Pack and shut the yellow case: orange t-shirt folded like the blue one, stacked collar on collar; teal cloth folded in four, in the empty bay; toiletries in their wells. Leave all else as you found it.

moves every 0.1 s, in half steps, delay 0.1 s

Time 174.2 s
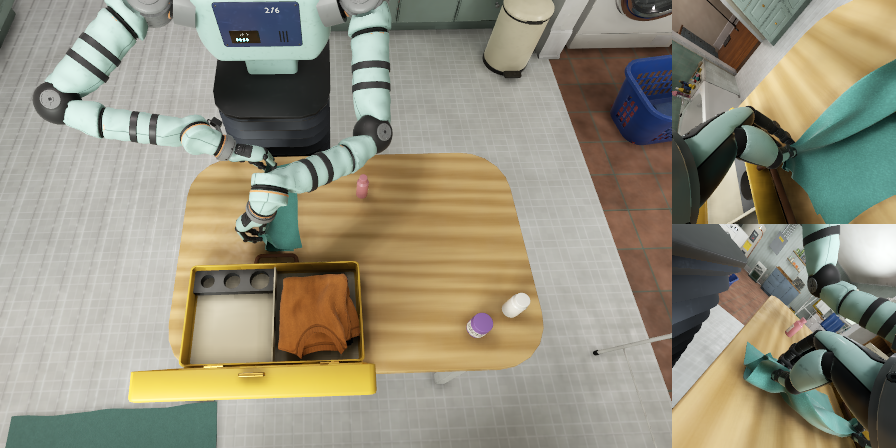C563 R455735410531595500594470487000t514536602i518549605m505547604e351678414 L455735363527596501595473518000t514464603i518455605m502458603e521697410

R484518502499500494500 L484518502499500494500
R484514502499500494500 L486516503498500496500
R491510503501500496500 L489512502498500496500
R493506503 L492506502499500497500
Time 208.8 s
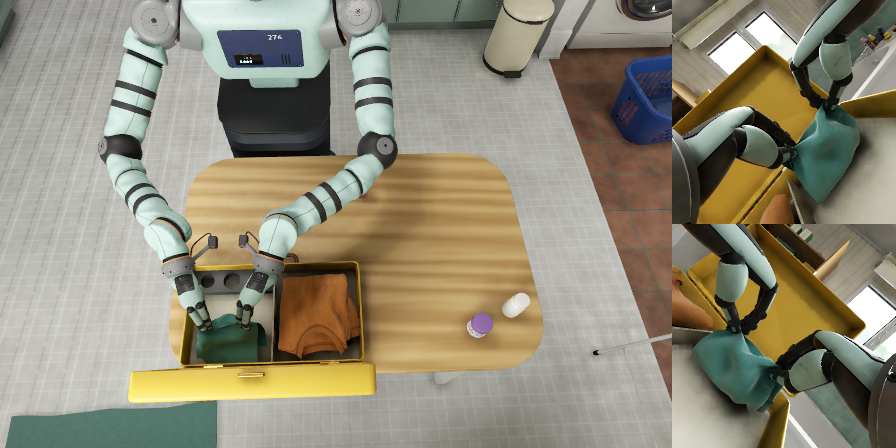C563 R434723306520583448529445422000t516535603i518547605m508546605e373708406 L455723307482583447525556579000t514465603i518454606m504456604e524698399

R500514522509500501500 L501514520509500501500
R501514520508500498500 L500514522509500501500
R500514517510500500500 L499514519508500498500
R500514517509500501500 L499516519508500498500
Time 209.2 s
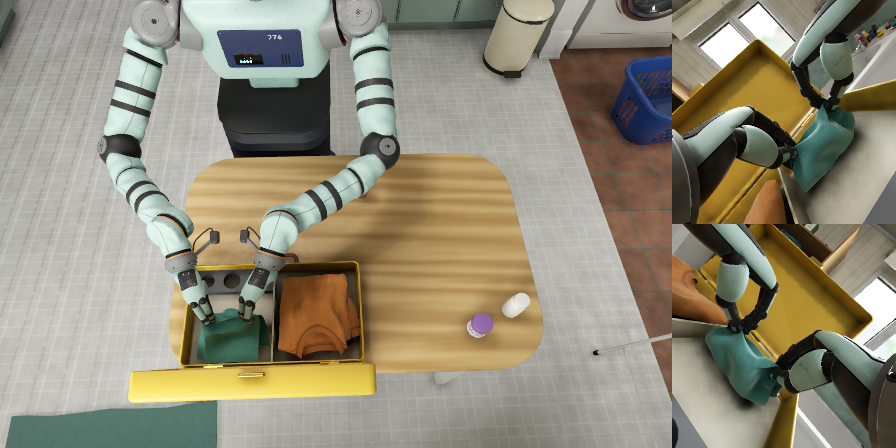C563 R434727311521586454529450418000t516535603i518547605m508546605e372709407 L455727311482586453525550583000t514465603i518454606m504456604e525699400

R501516520509500501500 L500516517509500501500
R500516517507500500500 L502514516509500501500
R500508510504500501500 L502508511
L501500506
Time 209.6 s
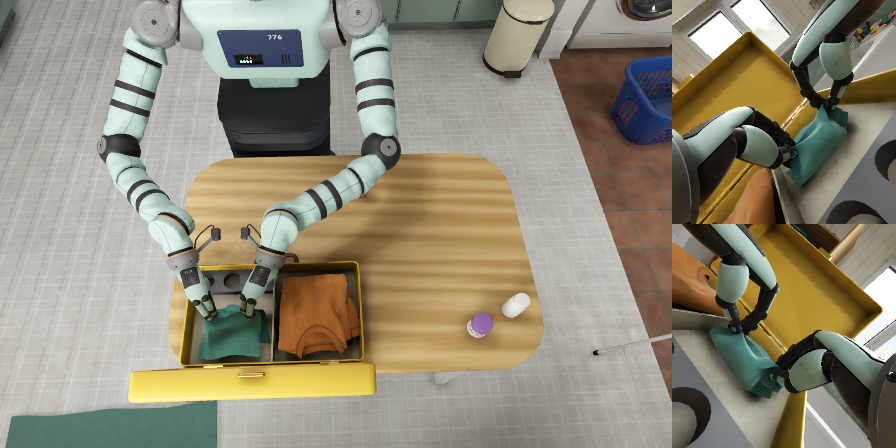C563 R433732314520589460529456415000t516535603i518547605m508546605e371711409 L455731315482589459525544586000t514465603i518454606m504456604e526701401

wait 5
R502496504
hold
hold
hold
hold
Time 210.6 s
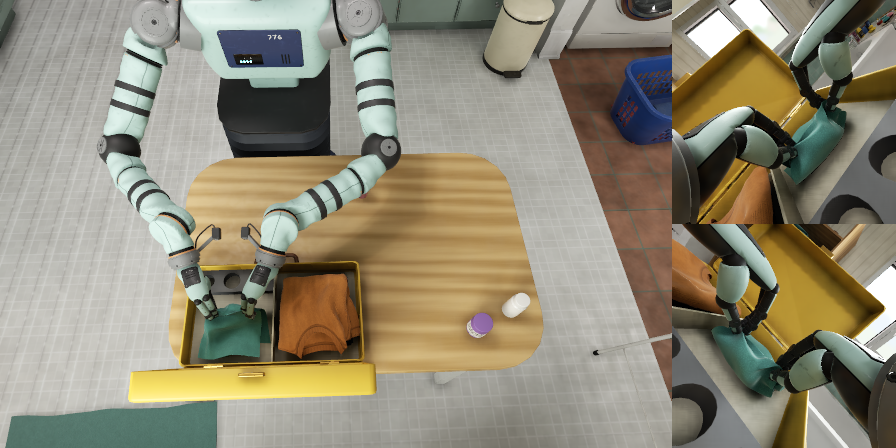C563 R434731315520590460529456415000t516535603i518547605m508546605e371710408 L455731315482590459525544586000t514465603i518454606m504456604e526701401

hold
L499498504
R502504508503500499500e498492496 L500506510504500501500
R500512514507500500500e496494499 L502514516507500500500
R499516516509500501500 L500516517507500500500
R500518517510500500500 L500516517509500501500
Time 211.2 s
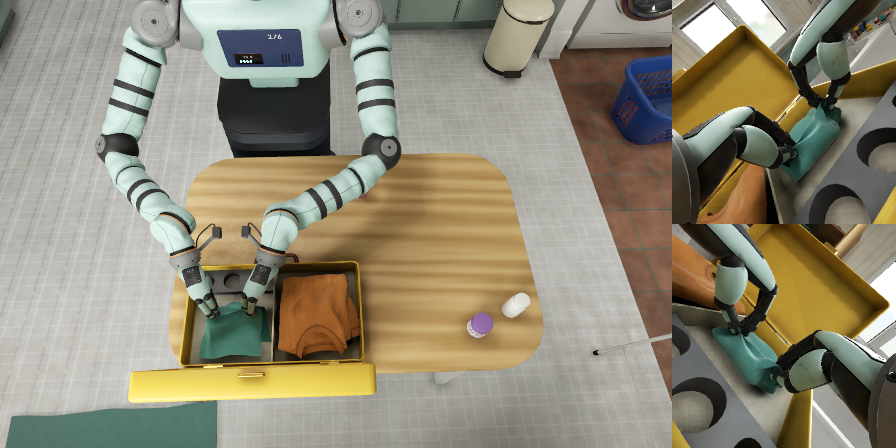C563 R434734316520591463529459414000t516535603i518547605m508546605e370710409 L454734317482591462525541588000t514465603i518454606m504456604e526701401

R500514517507500500500 L500514514509500501500
R500512514507500500500 L501512513507500500500
R499510512 L501508513
R500506510504500501500 L500506510503500499500
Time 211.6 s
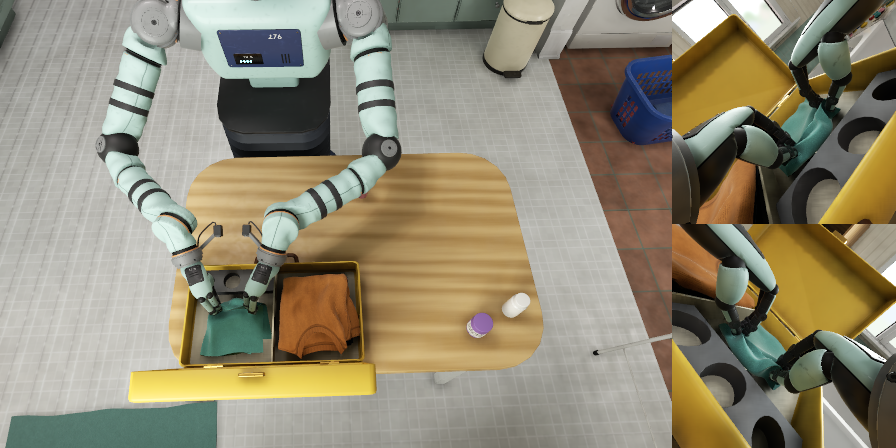C563 R433738320520593469529464411000t516535603i518547605m508546605e369711410 L454738320482593468525536590000t514465603i518454606m504456604e527703402

hold
hold
hold
hold
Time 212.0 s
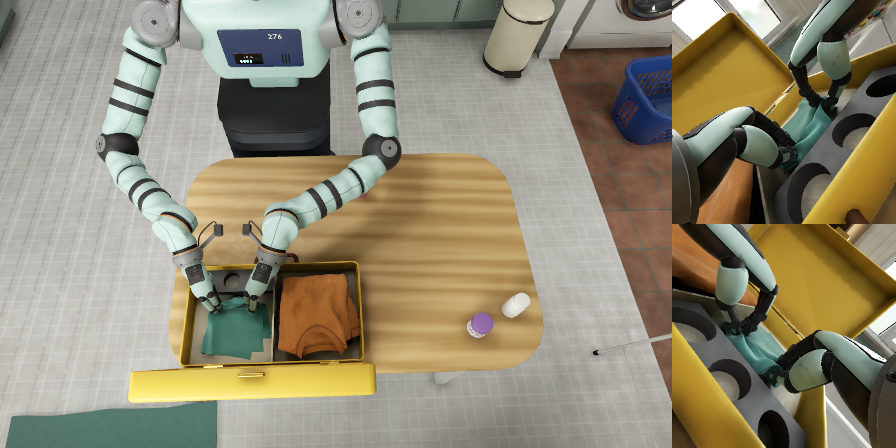C563 R434738320520593470529465411000t516535603i518547605m508546605e369711410 L454739321482593469525535590000t514465603i518454606m504456604e527703402

R500492500497500501500 L500492500
R501486496496500499500 L501486496497500501500
R498480492494500498500 L500478493493500500500
R500474490493500500500 L500474490490500500500
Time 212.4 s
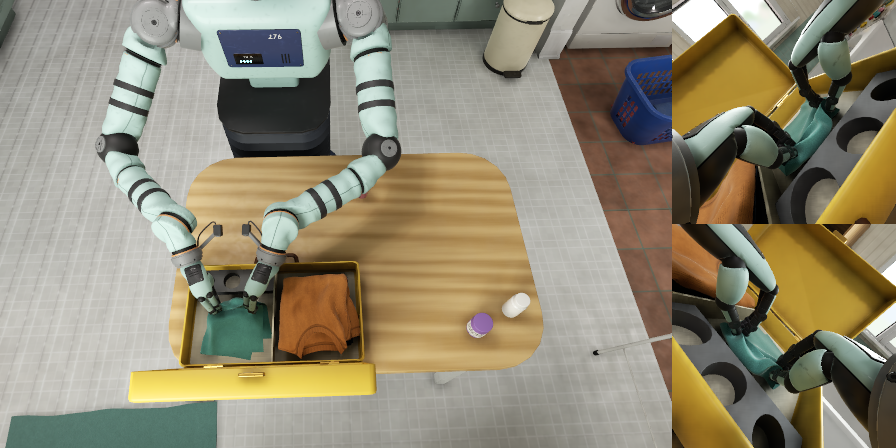C563 R433737319520593468529463412000t516535603i518547605m508546605e369711410 L454737320482593467525537590000t514465603i518454606m504456604e527703402

R499472487490500500500 L499470487490500500500
R501470484488500499500 L500468486490500500500
R500468483488500499500 L501470484488500499500e494484491
R500468483487500501500 L501470481488500499500
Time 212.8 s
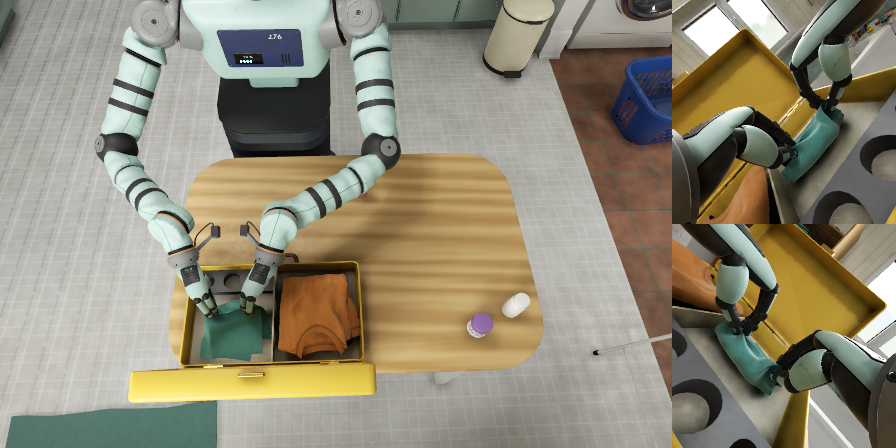C563 R433731315520590461529457415000t516535603i518547605m508546605e369710409 L454731316482590460525543587000t514465603i518454606m504456604e526701401

R501470481487500501500 L501470481488500499500
R502470479488500499500 L502468482487500501500
R502470479488500499500 L503470481487500501500
R501472481488500499500 L502472479488500499500
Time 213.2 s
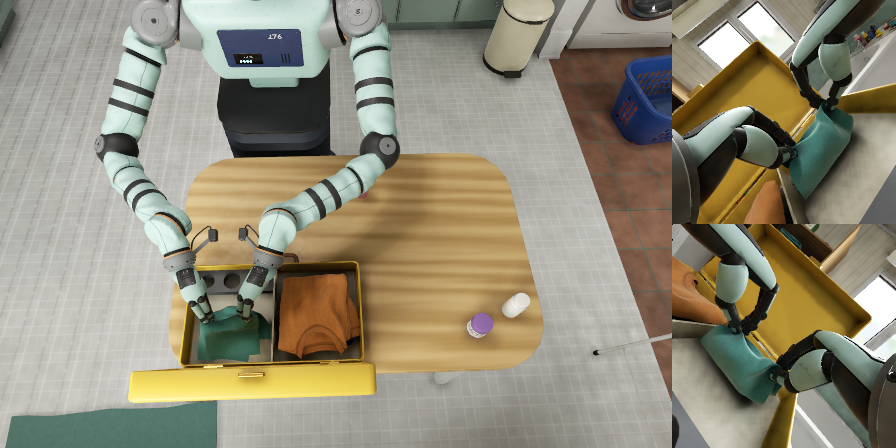C563 R433724310520586453529448419000t516535603i518547605m508546605e371708407 L454724310482585451525552582000t514465603i518454606m504456604e525698399

R503474481488500499500 L500472478488500499500
R502474479488500499500 L502472479488500499500
R501472477488500499500 L503474478488500499500
R501474477488500499500 L501474477488500499500
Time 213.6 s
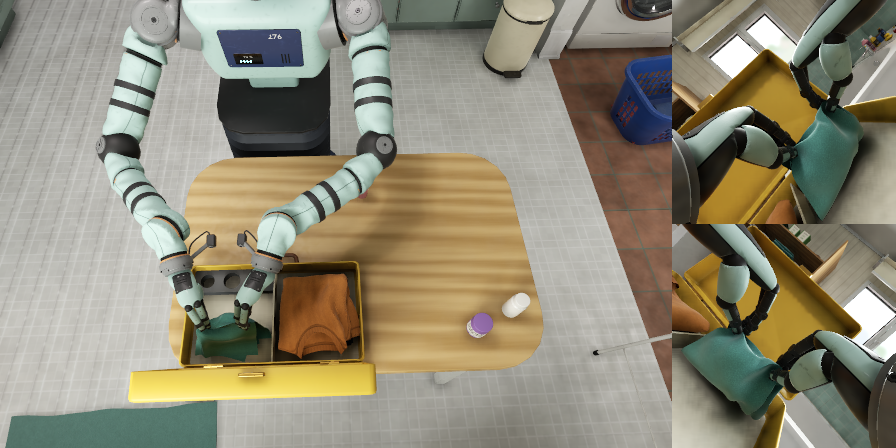C563 R433720305521582446529442423000t516535603i518547605m508546605e373707405 L454719305482582445525558578000t514465603i518454606m504456604e523697398

R501476477489500502500 L501476477488500499500
R501476477490500500500 L501476477490500500500
R502476475488502499500 L502478475490498500500
R502476472488502499500 L504478473488498499500
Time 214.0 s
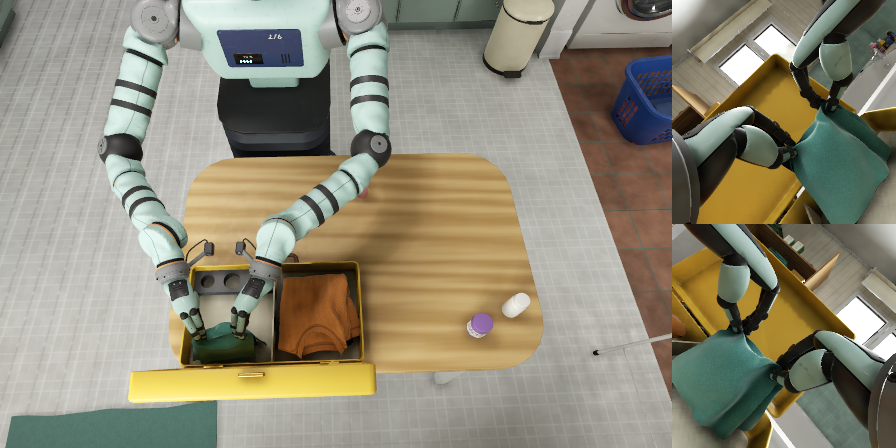C563 R433715298521577440529437428000t516535603i518547605m508546605e376704403 L454715299483577439525564573000t514465603i518454606m504456604e520694397

R501484474490500500500 L502482472487500501500
R501490474490500500500 L502490472490500500500
R502494472488500499500 L502498475490500500500
R501498477491500499500 L503502478490500500500
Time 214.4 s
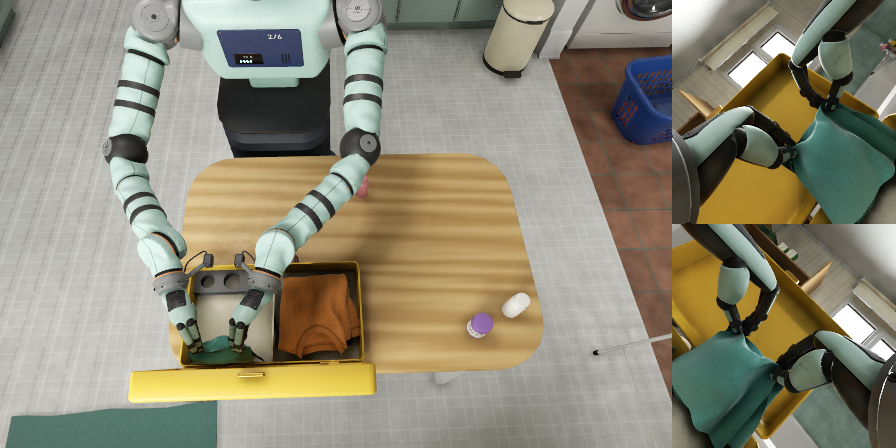C563 R434712291521572434529431433000t516535603i518547605m508546605e380702400 L455712292483572433525569568000t514465603i518454606m504456604e513692396

R501500484493500500500 L503504485
R500500490 L501502491496500499500
R502498497 L501498498
hold
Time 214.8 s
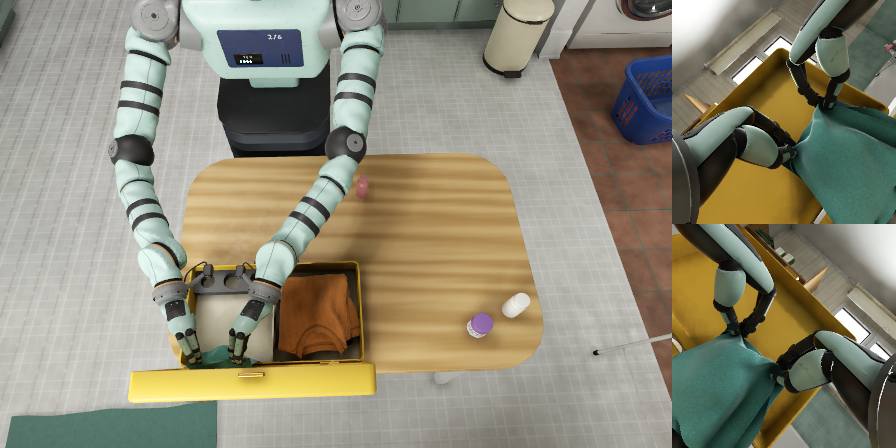C563 R434713287521569431529428436000t516535603i518547605m508546605e385700398 L454714287482569430526572564000t514465603i518454606m504456604e505691397

hold
hold
hold
L504494508
L505494511
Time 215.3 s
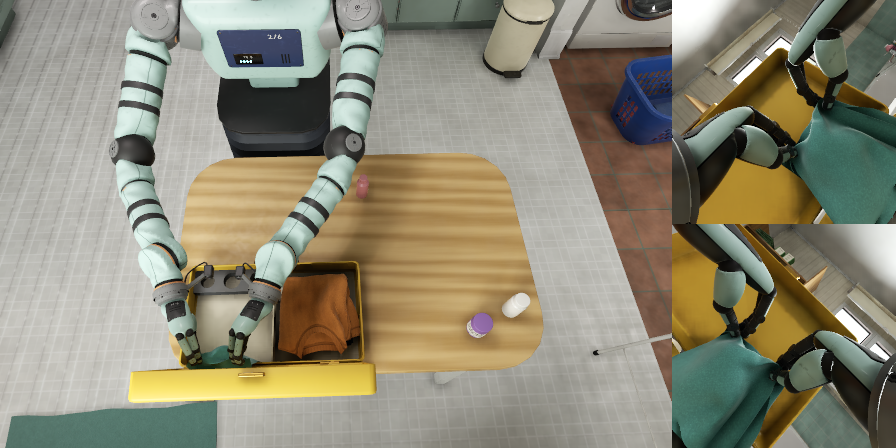C563 R434713287521569431529428436000t516535603i518547605m508546605e385700398 L455714287483569430525572564000t514465603i518454606m504456604e505692397

hold
hold
L501494506
hold
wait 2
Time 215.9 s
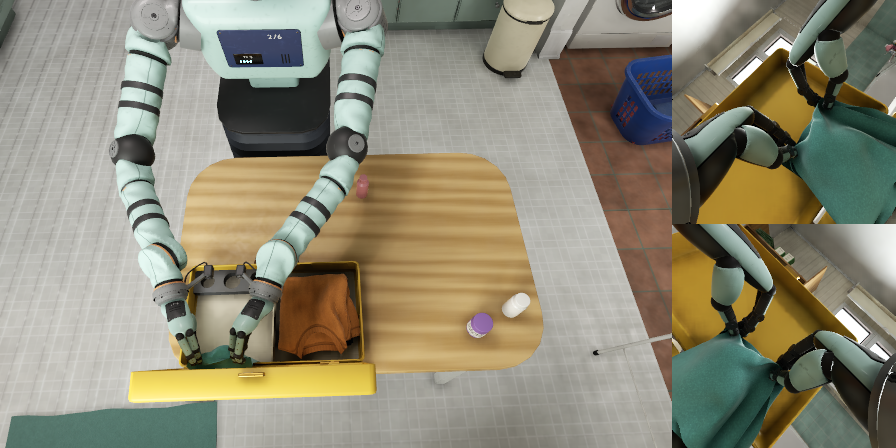C563 R434713287521569431529428436000t516535603i518547605m508546605e385700398 L455714288483569430525572564000t514465603i518453606m504456604e506692397

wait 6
R501502503 L501498506
R501508503 L502504504
R501512503 L504510505
R501516506 L503516507
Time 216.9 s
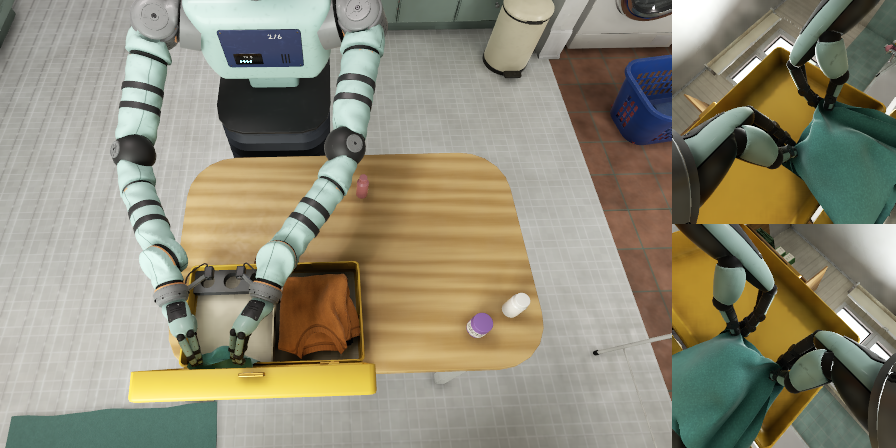C563 R434715287521569431529428436000t516535603i518547605m508546605e385701398 L455715288483569430525572564000t514465603i518453606m504456604e505692397

R501516513 L502518511502500501500
R501514520503500499500 L503518517503498499500
R500510524507500500500 L504510519504498501500
R501504527509500501500 L502504526507500500500
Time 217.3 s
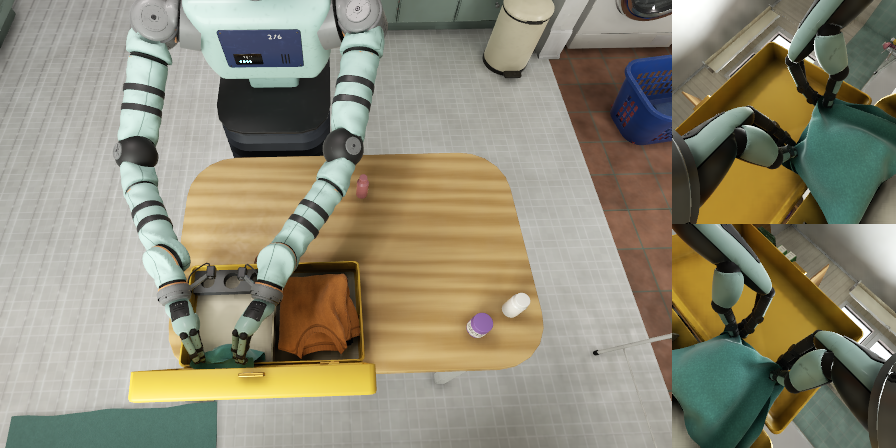C563 R434719289521571432528429435000t516535603i518547605m508546605e385704400 L455720289483570431525571566000t514465603i518453606m504456604e504695398

R501502530509500501500 L503502531507502500500
R501500530507500500500 L502498533507500500500e537504499
R501502530510500500500 L500500532510500500500
R499502526510500500500 L501502530510500500500
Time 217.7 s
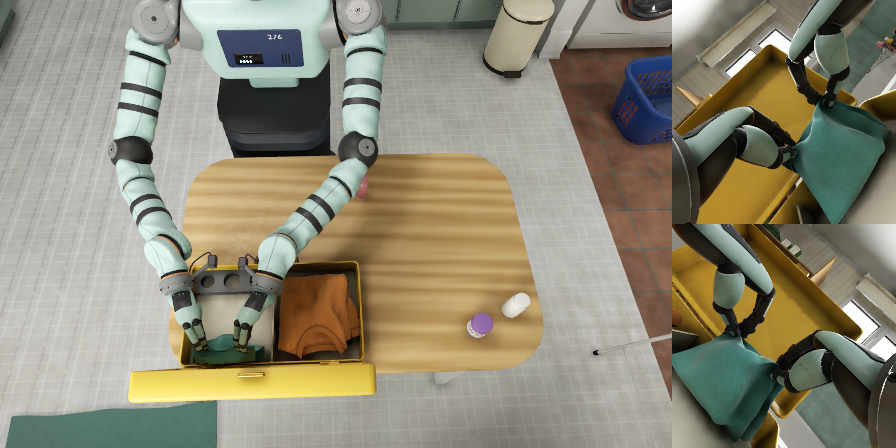C563 R434720296520575437529434431000t516535603i518547605m508546605e381707402 L455722295483574435525567570000t514465603i518453606m504456604e513698399

R499506526510500500500 L501502527509500501500
R501506527510500500500e483496503 L501504527511500502500
R501506527509500501500e483494503 L501504527512500501500
R501508527511498502500e488500504 L500504529510502500500
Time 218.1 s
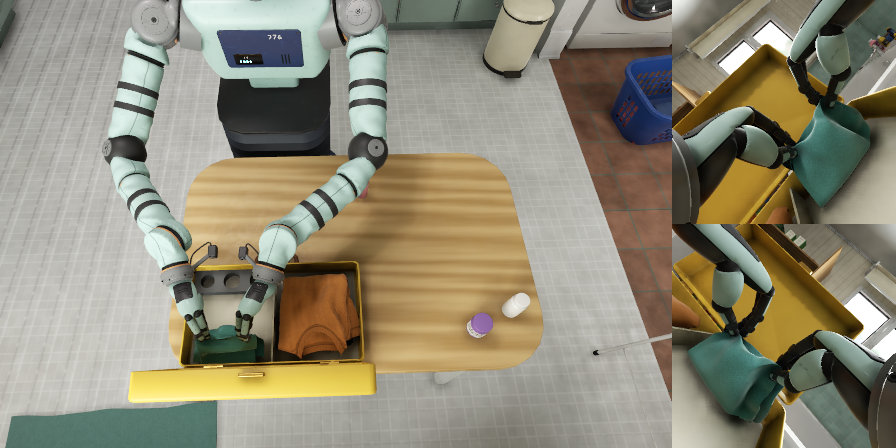C563 R433723302520580444528440425000t516535603i518547605m508546605e375707405 L455724302483579442524561576000t514465603i518454606m504456604e519699399

R499510526512498501500e491502503 L501506527510502500500
R500512524510500500500e492502504 L500510524512500501500
R501510523510500500500 L500510524512500501500
R500510522509500501500 L500510524510500500500
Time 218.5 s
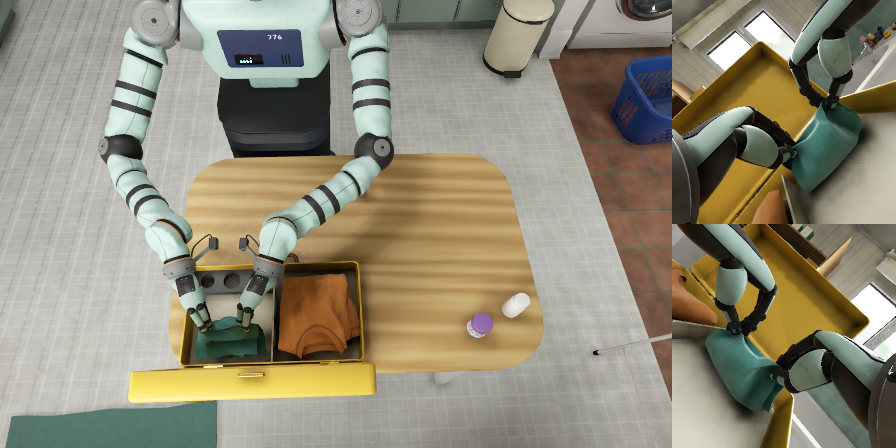C563 R433725307520584450529446421000t516535603i518547605m508546605e373708406 L454726307482583448525555580000t514465603i518454606m504456604e522700400

R500506514 L502506516
R501500506503500499500
L501496503
hold
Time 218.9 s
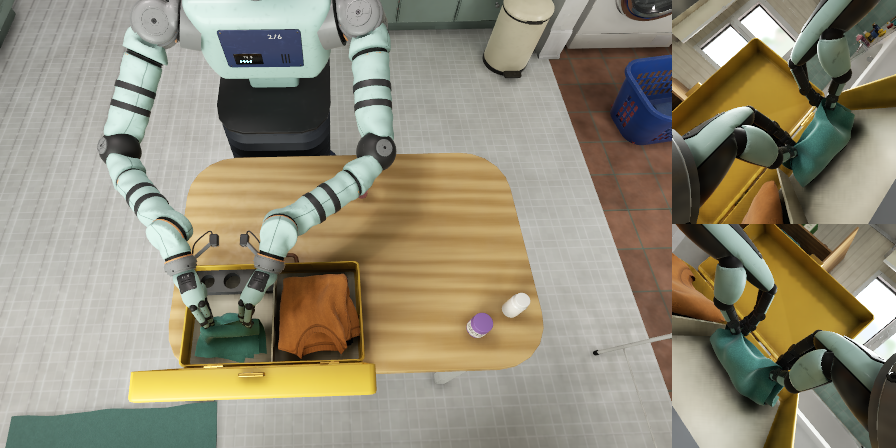C563 R433727309520586453529449419000t516535603i518547605m508546605e372709407 L454728309483585450525553581000t514465603i518454606m504456604e523700400

L501496503
hold
L500496500
L498498499
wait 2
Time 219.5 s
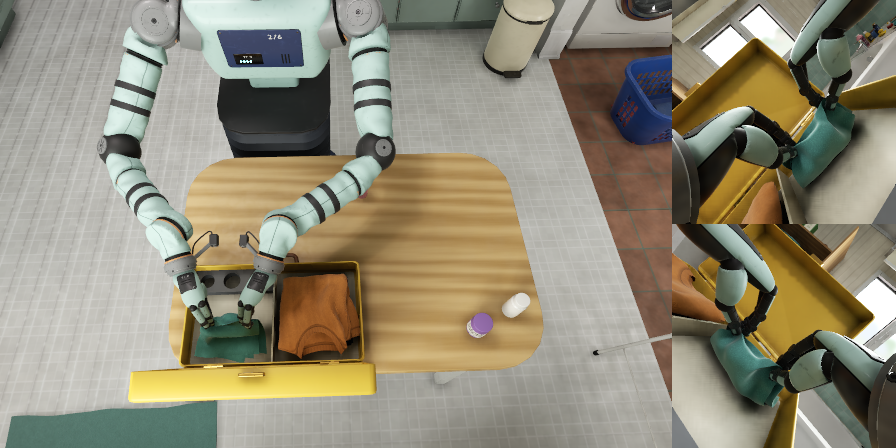C563 R433727309520586453529449419000t516535603i518547605m508546605e372708407 L454728309482585450525553581000t514465603i518454606m504456604e523700400

hold
R501504513504500501500 L502504511504500501500
R501512520507500500500 L501510520509500501500
R501514520509500501500 L500512522510500500500
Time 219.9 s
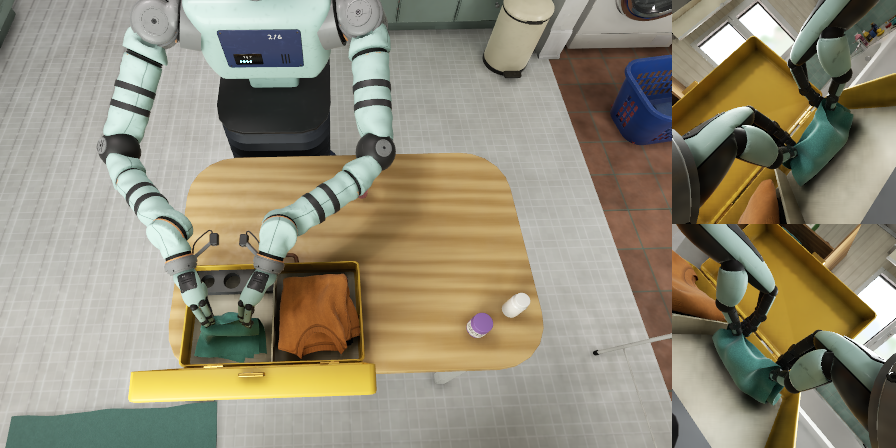C563 R433729311520587455529451418000t516535603i518547605m508546605e371709407 L454729311482587453525550583000t514465603i518454606m504456604e523701400

R499516519512500501500 L500514522512500501500
R501516520512500501500 L500516522512500501500
R501516520510500500500 L501516520512500501500
R501516520510500500500 L501516520512500501500
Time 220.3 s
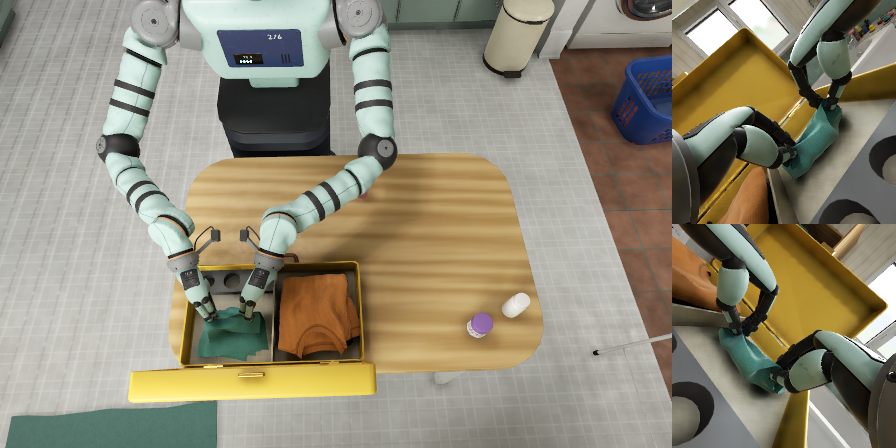C563 R433733314520590462529457414000t516535603i518547605m508546605e371710408 L454733315482590460525544587000t514465603i518454606m504456604e524702401

R501516520509500501500 L500514522510500500500
R499514519507500500500 L501512520507500500500
R500512517507498500500 L502512518507500500500
R501510513 L501508513506500502500
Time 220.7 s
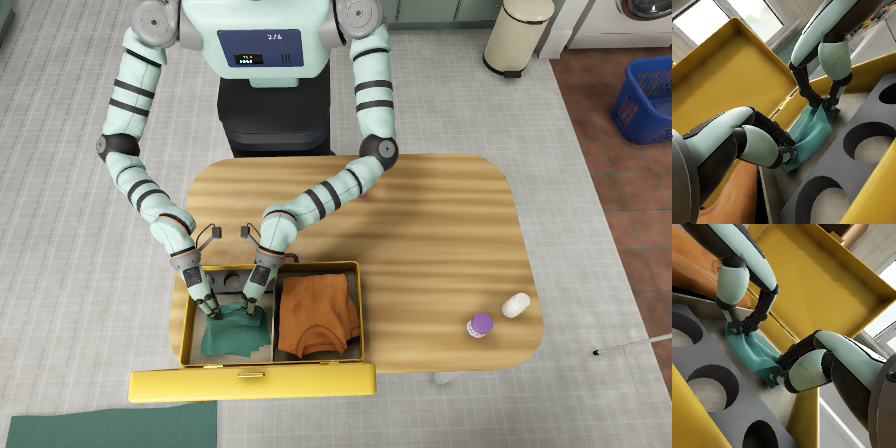C563 R433737318520592468529463412000t516535603i518547605m508546605e370711409 L454737319482592466525537589000t514465603i518454606m504456604e525703402

R500506510504500501500 L500504510504500501500
hold
L502498504
hold
